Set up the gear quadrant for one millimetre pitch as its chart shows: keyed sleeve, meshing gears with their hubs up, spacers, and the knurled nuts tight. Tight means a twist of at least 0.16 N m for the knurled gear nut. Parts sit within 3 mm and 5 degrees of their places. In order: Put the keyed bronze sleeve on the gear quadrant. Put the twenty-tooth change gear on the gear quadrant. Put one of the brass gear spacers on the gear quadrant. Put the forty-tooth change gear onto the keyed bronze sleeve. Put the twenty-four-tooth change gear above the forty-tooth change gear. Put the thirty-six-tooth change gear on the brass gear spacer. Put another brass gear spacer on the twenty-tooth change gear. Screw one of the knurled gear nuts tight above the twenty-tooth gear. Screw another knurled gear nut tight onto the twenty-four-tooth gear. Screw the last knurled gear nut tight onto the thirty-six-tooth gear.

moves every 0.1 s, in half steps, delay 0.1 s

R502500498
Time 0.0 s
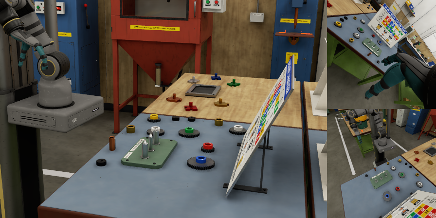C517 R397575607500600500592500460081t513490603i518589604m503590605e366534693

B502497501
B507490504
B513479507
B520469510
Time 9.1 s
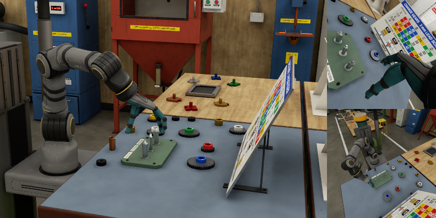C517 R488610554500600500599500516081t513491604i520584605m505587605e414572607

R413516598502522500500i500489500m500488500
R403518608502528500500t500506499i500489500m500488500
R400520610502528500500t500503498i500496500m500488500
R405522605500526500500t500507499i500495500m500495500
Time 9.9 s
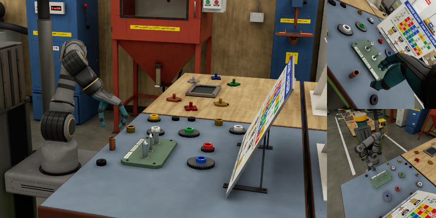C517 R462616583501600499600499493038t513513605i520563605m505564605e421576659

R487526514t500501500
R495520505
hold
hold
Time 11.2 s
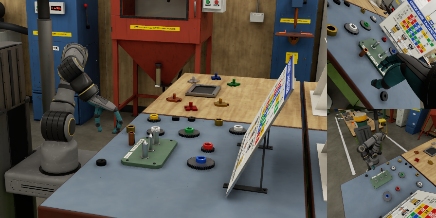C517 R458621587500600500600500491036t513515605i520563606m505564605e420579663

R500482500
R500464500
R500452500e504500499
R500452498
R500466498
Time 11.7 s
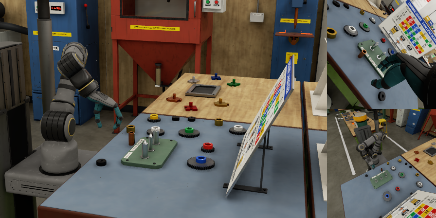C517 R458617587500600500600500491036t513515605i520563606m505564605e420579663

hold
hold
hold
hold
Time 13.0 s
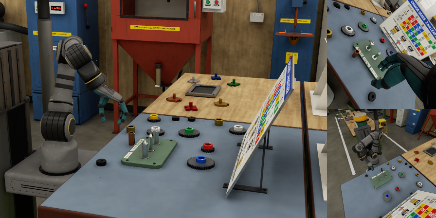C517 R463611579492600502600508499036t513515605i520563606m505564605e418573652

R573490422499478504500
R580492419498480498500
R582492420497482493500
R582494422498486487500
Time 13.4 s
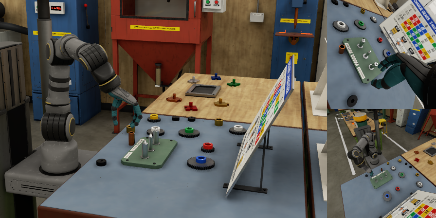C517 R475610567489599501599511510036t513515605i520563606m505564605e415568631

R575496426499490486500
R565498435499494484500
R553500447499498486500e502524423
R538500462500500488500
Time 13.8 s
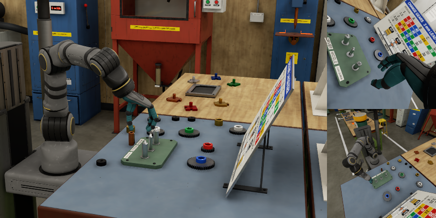C517 R486609556496600500599504516036t513515605i520563606m505564605e415571611

R523500476
hold
hold
hold
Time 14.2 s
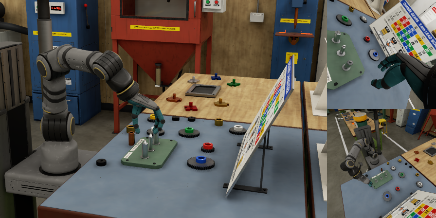C517 R490609552500600500599500516036t513515605i520563606m505564605e415574604

hold
R494500523
R483502550498502500500
R470506584498510500500
R462512609498518500500
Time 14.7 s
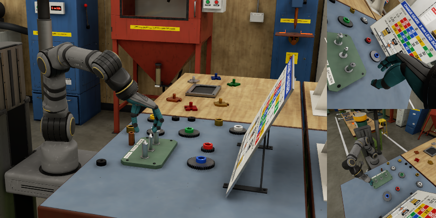C517 R489609556500600500599500515036t513515605i520563606m505564605e414572607

R454516630500528502500
R449518641502534502500
R447520645502536500500
R447522641502534498500e510570699
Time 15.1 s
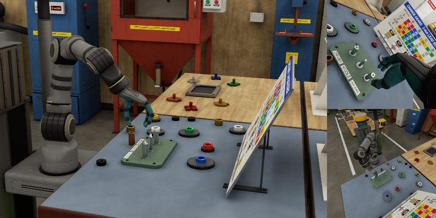C517 R481612577500600499600500500036t513515605i520563606m505564605e417569638

R455528620500528498500
R464532595502520500500
R476534565502512500500
R484532540
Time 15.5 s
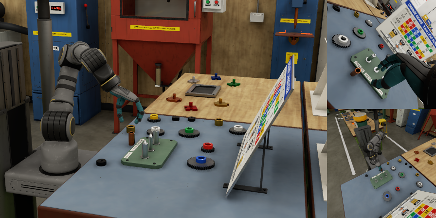C517 R474616595501600499599499485036t513515605i520563606m505564605e418580666

R492526521
R499520508
R500512502
hold
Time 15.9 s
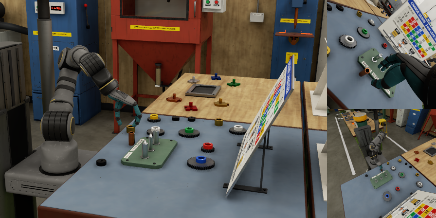C517 R473620599501600499599499484036t513515605i520563606m505564605e416584672

hold
hold
R510512512
R516524523502500502500t500503500i500497500m500497500e499514516
R517542528i500498500m500498500e498518520
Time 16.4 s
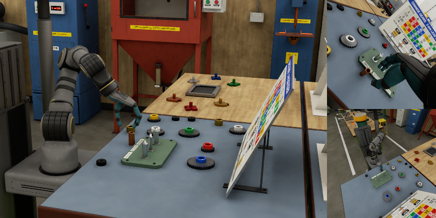C517 R473621600500600500599499484036t513515605i520563606m505564605e415585672

R514554523t500508499i500496499m500496499e497516518
R510552514t500501500i500499500m500499500e496510511
R505542505t500505499i500496499m500497499e495506505
R502526500t500499500i500500501m500499500e497502504
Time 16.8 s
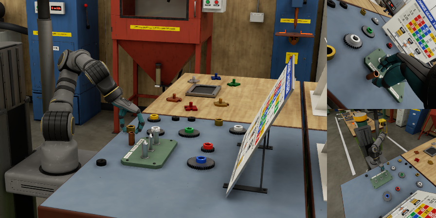C517 R475628604499600500599501484027t513520604i520560605m505560605e415587675

hold
Ri500501500
Rt500501500i500496499m500498500
Rt500507500i500493499m500493500
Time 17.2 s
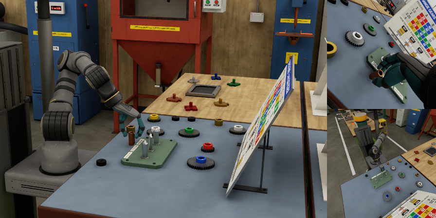C517 R475632604500600500599500484027t513520604i520559606m505559605e414587675

Rt500510500i500492500m500490500
Rt500507500i500496500m500496500
Rt500503500i500501500m500496500
Rt500502499i500498499m500500499
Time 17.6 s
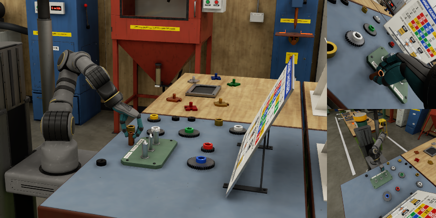C517 R475632604500600500599500484015t513526605i520553605m505552605e414587675

Rt501507498i499495499m500497499
Rt501512496i499492498m500495498
Rt501510497i499494499
Rt501511497i499494498m500495498
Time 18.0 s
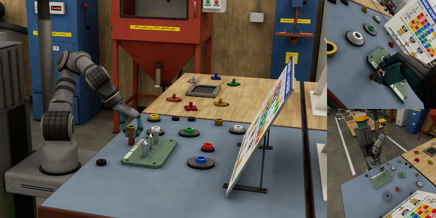C517 R475632604500600500599500484013t513527604i520553605m505552605e414587675

hold
Ri499493498
hold
Rt501512496
Rm499495498
R500498498
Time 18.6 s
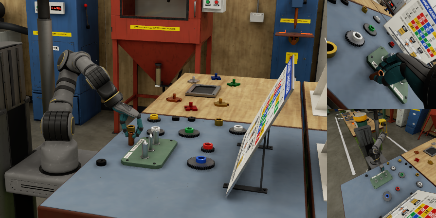C517 R475632604500600500599500484012t513527604i520552605m505551605e414587675

R500482498
R500462498500500498500
R502436498m501492497
R505414495e508492491
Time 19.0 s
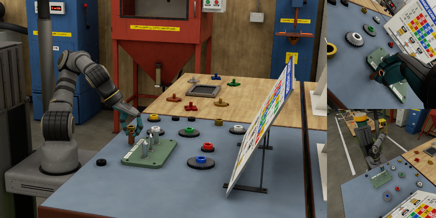C517 R475630604500600500599500484010t513529604i520550605m504552605e414587675

R518398479e522476469
R536398458e531458445
R559422432e535444419
R572454418e534440403
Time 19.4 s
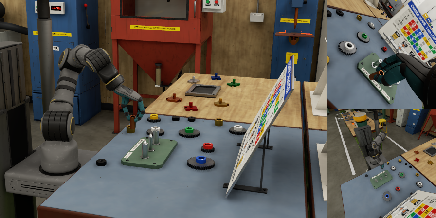C517 R478615602500600500599500484010t514528604i520550605m506552605e417584671

R572484418e528450405
R564504430e519462418
R546516451
R528522471
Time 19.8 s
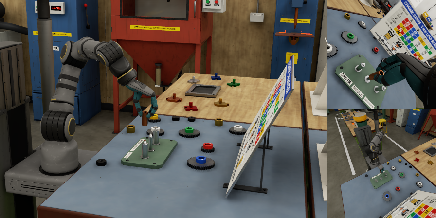C517 R489610590499600501599501484010t514528604i520550605m506552605e422575656

R513522484
R505520493
hold
R502506498
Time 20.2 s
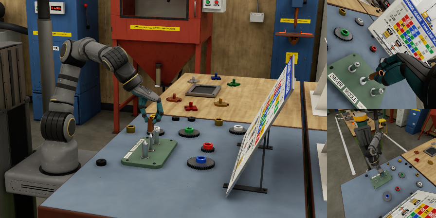C517 R492613586500600500599500484010t514528604i520550605m506552605e422574652

hold
Rt499511497i499497499
hold
hold
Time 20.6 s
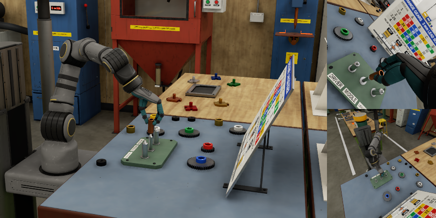C517 R492614586500600500599500484010t514528604i520550605m506552605e422574652

R500502498
R501506496
R501508496
R501512496
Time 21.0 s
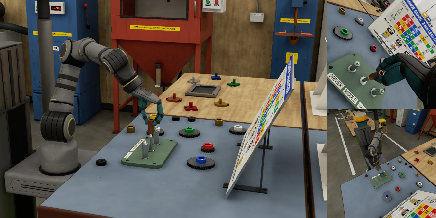C517 R492614586500600500599500484010t514528604i520550605m506552605e422574652

R500512498
R500514498
R500514498
R500514498
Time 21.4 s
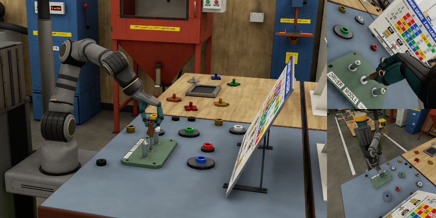C517 R492616586500600500599500484010t514528604i520550605m506552605e422573651

R500514498
R502514498
R502514500
R500514500
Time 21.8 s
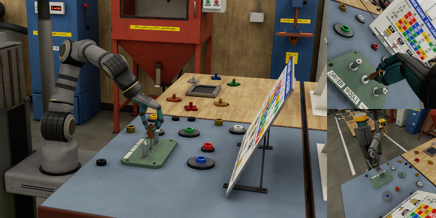C517 R492619586500600500599500484010t514528604i520550605m506552605e422573651

R500514498
R500514498
R500514498t498511496m499491496e506502503
R500516498
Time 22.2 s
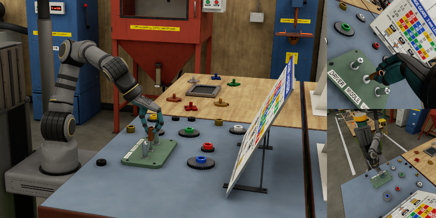C517 R492621586500600500599500484010t514528604i520550605m506552605e422573651

R500516498
R501518496
R501516496
R503516496
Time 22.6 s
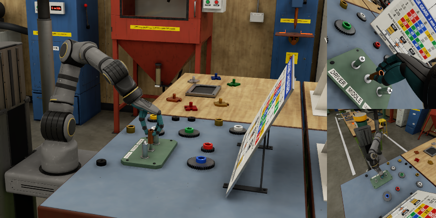C517 R492623586500600500599500484010t514528604i520550605m505552605e422574652

R503516496
R501516496
R501516496
R501514496
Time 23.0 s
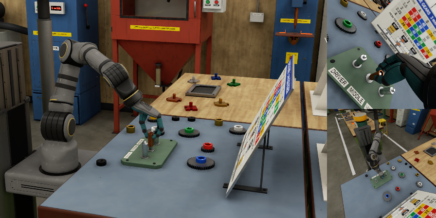C517 R492626586500600500599500484010t514528604i520549605m505551605e422573651

R501514496
R501512496
R501510496t497512496i500498500
hold
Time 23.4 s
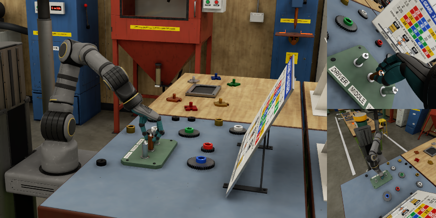C517 R492628586500600500599500484010t514528604i520549605m505551605e422573651

hold
hold
R500500498
hold
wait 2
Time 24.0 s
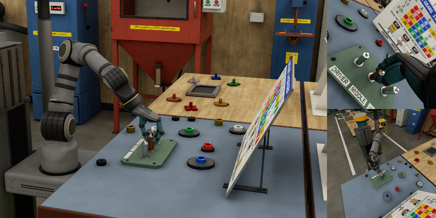C517 R492628586500600500599500484010t513528604i520549605m505551605e422573651

R500500498
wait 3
Rt498508498i500499500m500494498
R501500496t499502500m500498500
Rt500499500i500501500m500501500
R503502496t500499500i500502500m500501500
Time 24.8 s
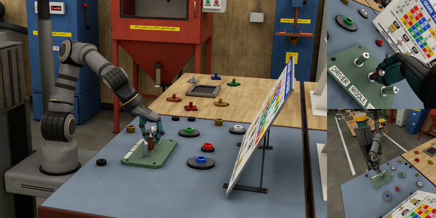C517 R492628586500600500599500484012t513527605i521549605m505552605e422573651

Rt500498500i500503500m500502500
Rt500498500i500503500m500503500
Rt499494500i500509500m500506500
R500500498t499492500i500510500m500506500
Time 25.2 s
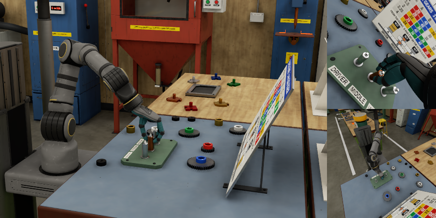C517 R492628586500600500599500484017t513524605i521553605m505554605e422573651

Rt499494500i499508500
Rt500498500i499503500
Rm500501500
Ri500499500
hold
R500498498
R500492498
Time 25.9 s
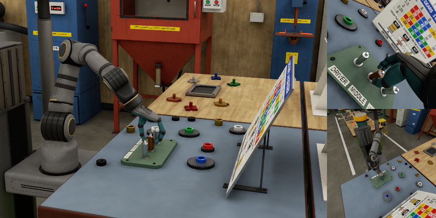C517 R492628586500600500599500484029t513518605i520561605m506560605e422573651

R500472498
R508450499t500497500i500503500m500503500
R536432503500500502500t500492500i500508500m500509500
R571430503500502502500t500492500m500508500e518494467
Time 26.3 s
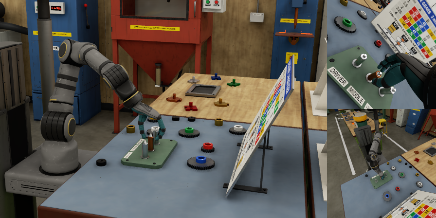C517 R492625586501600500599500484030t513518605i520561605m506560605e422573651

R607454506e531490445
R631478508e547496435
R646498511498502498500e575510449
R652510512e604534468
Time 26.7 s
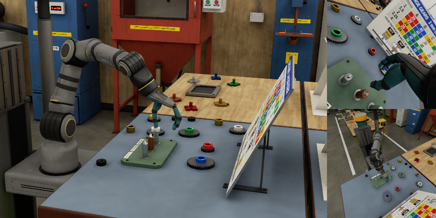C517 R506617586498600500599502483045t513511605i520568605m506568605e426572644

R641526510
R619542508502502498500
R585548504
R555546502
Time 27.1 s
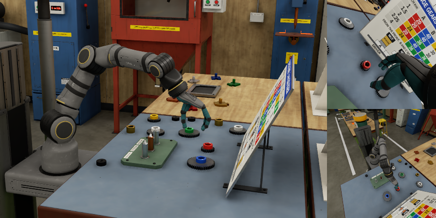C517 R528619588499600499598501482046t513510605i520568605m506568605e442578640

R529536499
R513526498
R504516499
hold
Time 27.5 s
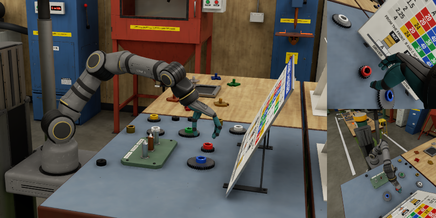C517 R535625589499600500598501482046t513510605i520568605m506568605e448582639

hold
hold
hold
R508510512
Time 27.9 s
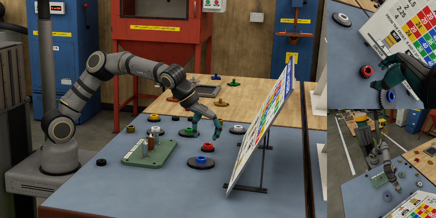C517 R535626589500600500598500482046t513510605i520568605m506568605e448582639

R516520523t500502500i500498500m500497500
R519536528t500507499
R516544523t500502500m500498500
R510544514i500499500
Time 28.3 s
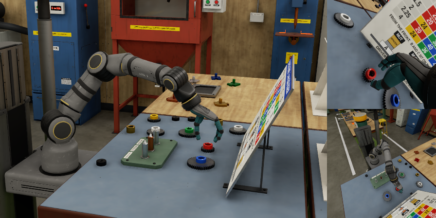C517 R538630592500600500598500482040t513514604i520567605m506566605e449583641

R505536507
R502524502
hold
hold
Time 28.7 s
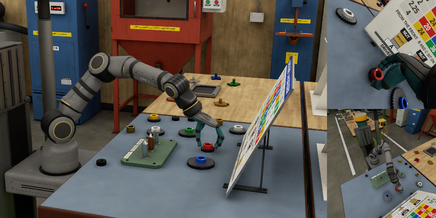C517 R539635593500600500598500482041t512513605i520566605m506566605e450584642

Rt500503500i500497500m500497500
Rt500508500i500492500m500491500
Rt500512500i500488500m500488500
Rt500503500i500499500m500498500
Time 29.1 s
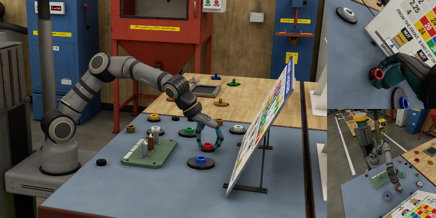C517 R539636594500600500598500482032t512517605i520561605m506561606e450584642

Rt501508498i500498499m500497498
Rt501515496i499496499m499494497
Rt501517495i499494498m499492497
Rt501515496m500493498
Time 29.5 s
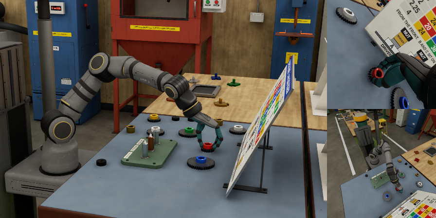C517 R538636594500600500598500482027t513520604i520559605m505560605e450584642

R500500498t501512497i499493498m500493498
Rt501513497i499492499
Rt502514496m500493498
Rt502516496i499491499m500492498
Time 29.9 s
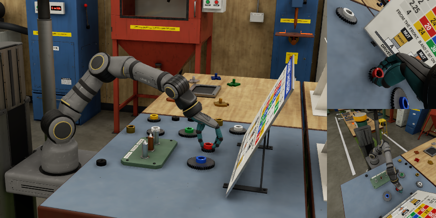C517 R539636594500600500598500482024t513522604i520559605m505558605e450584642

hold
R500498498t501513497i499493498m500494498
R500484498t501511497i499494498m500495498
R498464498500498498500
R496434499500494498500
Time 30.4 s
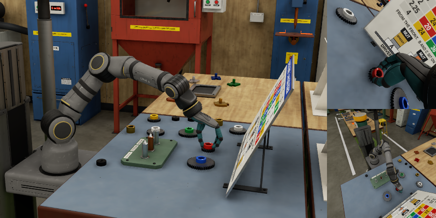C517 R539635593500600500598500482024t513522604i520558605m505558605e450584642

R486414501500488498500
R450408507500480500500t501513497
R415418511500474500500t501515496i499493498m500494498
R402440512500474500500t501516495i499492498m500493498
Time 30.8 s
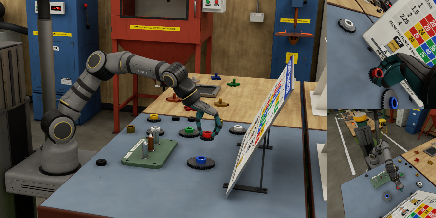C517 R536624594501600500599499487024t513521604i520559605m505558605e447581641

R408464511500478500500t502517495i499491498m500492498
R419480511500480502500e402456468
R423488510500482502500e402464459
R423496510502482502500e419476477
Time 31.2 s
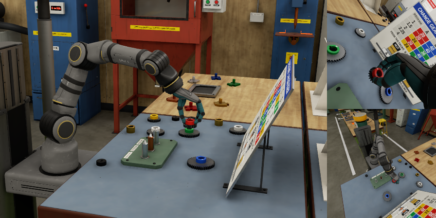C517 R522616596501600499600499500024t513522604i520558605m505558605e431573638

R423500510502482502500
R423500510502484502500
R421496512502484502500
R419496511500486500500
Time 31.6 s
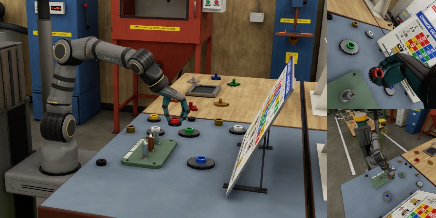C517 R510615598501600500600499509024t513522604i520558605m505558605e420570638

R427502511500488500500
R446512508
R466518506
R483518503
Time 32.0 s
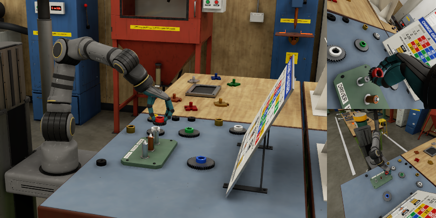C517 R498616599501600499599499516024t513522604i520558605m505558605e417571648

R494514501
R498508500
hold
hold
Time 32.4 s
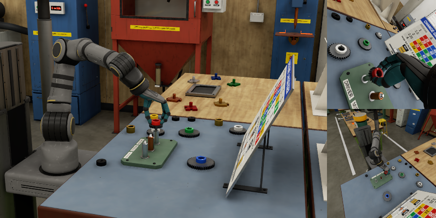C517 R496618600500600500599500516024t513522604i520558605m505558605e417572649

hold
R500500498
R500504498
R500508498
R500510498
R500512498
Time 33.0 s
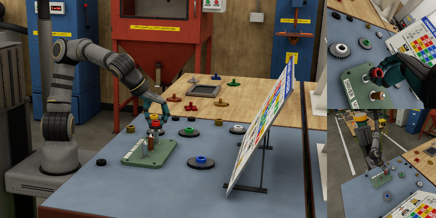C517 R496619600500600500599500516024t513522604i520558605m505558605e417572649

R500512498e506500503
R500514498
R500514498t500516495m500492497
R500514498
